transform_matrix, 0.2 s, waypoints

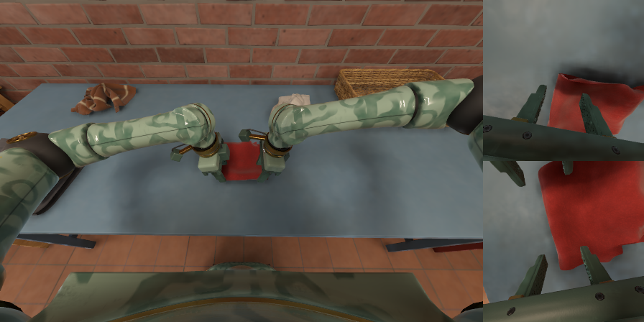R 428 -61 50, 2 21 -98, 100 0 2, 53. L 427 61 52, 2 -20 -98, 100 -1 3, 53. Base. Head 0 56. Camera 164 0 497, 56 0 -83, 0 -100 0
right matrix: -0.007 1.000 0.019 0.428 0.979 0.003 0.206 -0.061 0.206 0.020 -0.978 0.050; gripper: 0.053
left matrix: 0.012 1.000 0.024 0.427 0.979 -0.007 -0.204 0.061 -0.204 0.025 -0.979 0.052; gripper: 0.053
base: 0.000 0.000 0.000
head: 0.001 0.978

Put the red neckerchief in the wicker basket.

right matrix: -0.006 1.000 0.022 0.427 0.978 0.001 0.210 -0.056 0.210 0.023 -0.977 0.028
left matrix: 0.011 1.000 0.021 0.427 0.978 -0.007 -0.211 0.056 -0.211 0.023 -0.977 0.030
